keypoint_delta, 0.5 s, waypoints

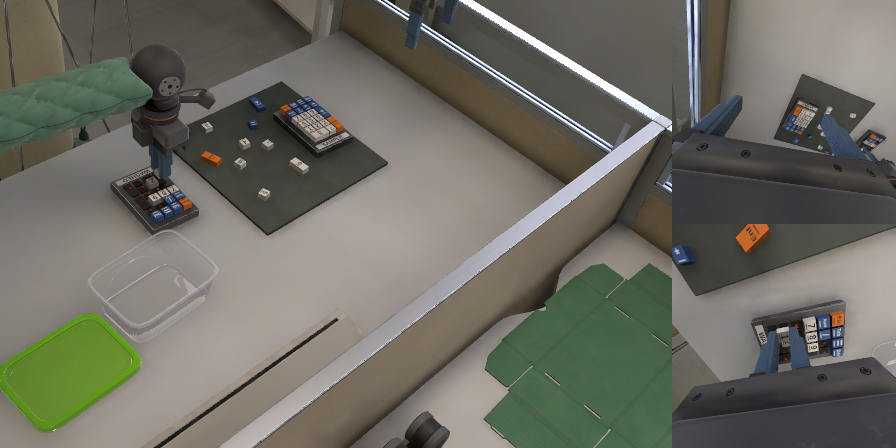R -177 1030 1095, 0 100 0, 66 0 -75, 16. L 279 802 1284, 0 100 0, -61 0 -79, 110. Camera 1088, 10 72 69, 99 -13 0

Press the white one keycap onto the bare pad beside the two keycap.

R501509501503499496496499503 L500500500
